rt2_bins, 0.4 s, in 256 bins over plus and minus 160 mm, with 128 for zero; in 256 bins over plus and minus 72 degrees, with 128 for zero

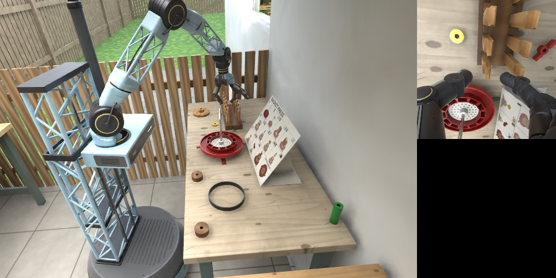R 534 521 188, 8 2 -100, 98 20 8, 43, tips 0 -34 176, 30 124 157, 0 32 178, -30 124 157. Base. Camera 645 -888 829, -14 83 -54, 99 13 -6

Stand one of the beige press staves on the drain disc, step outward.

0 135 122 128 128 128 127 184 128 128 128 128 128 128 128 128 128 128 128 128 127 128 129
